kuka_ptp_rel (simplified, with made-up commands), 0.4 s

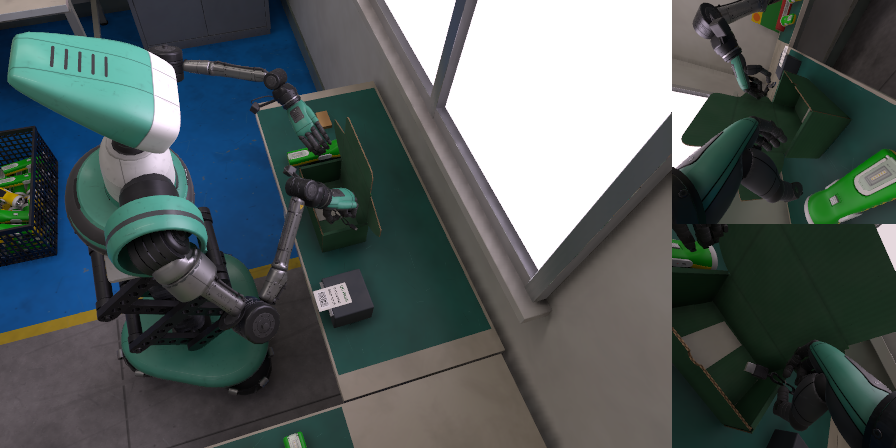R joints 34 28 -38 121 12 -93 26, 492 -116 133, 8 -20 -98, 97 24 3, 6, tips 16 32 106, 18 60 108, 6 45 64, -10 42 58, -22 41 52. L joints 38 59 -39 109 94 -49 -79, 511 158 136, 52 -16 -84, 9 99 -12, 64, tips 15 -7 125, 21 -85 125, 4 -86 125, -12 -87 122, -27 -89 109. Torso joints 244. Base. Camera 180 -801 1323, 21 48 -85, 94 -34 4

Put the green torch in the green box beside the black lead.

R: PTP_REL {A1 11.20, A2 -17.55, A3 -12.57, A4 -18.06, A5 -13.86, A6 -14.57, A7 6.43}
R: GRIP(0.0)
R: SET_thumb({thumb_x 0.3, thumb_y -0.1, thumb_z 0.3})
R: SET_middle({middle_x 0.0, middle_y 0.0, middle_z -1.1})
R: SET_ring({ring_x -1.0, ring_y 1.0, ring_z -1.3})
L: PTP_REL {A1 -5.26, A2 2.67, A3 -0.46, A4 -4.38, A5 3.03, A6 5.50, A7 -10.27}
L: GRIP(63.4)
L: SET_thumb({thumb_x 0.0, thumb_y -1.2, thumb_z 0.3})
